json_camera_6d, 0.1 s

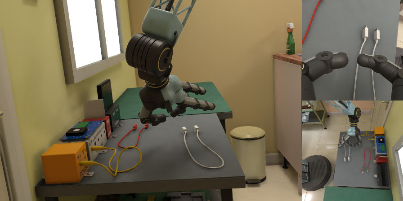R 52 49 949, 20 55 81, 92 -39 4, 13, tips 0 -19 158, 30 124 157, 0 17 160, -30 123 158. Camera 1126, -10 -98 -20
{"arm": {"position": [0.052, 0.049, 0.949], "rotation": [-0.336, -0.735, 0.588, 0.920, -0.390, 0.039], "gripper": 0.013, "thumb": [0.000, -0.019, 0.158], "index": [0.030, 0.124, 0.157], "middle": [0.000, 0.017, 0.160], "ring": [-0.030, 0.123, 0.158]}}

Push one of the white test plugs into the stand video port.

{"arm": {"position": [0.076, 0.044, 0.975], "rotation": [-0.211, -0.760, 0.615, 0.937, -0.336, -0.095], "gripper": 0.013, "thumb": [0.000, -0.020, 0.157], "index": [0.030, 0.124, 0.157], "middle": [0.000, 0.017, 0.160], "ring": [-0.030, 0.125, 0.157]}}
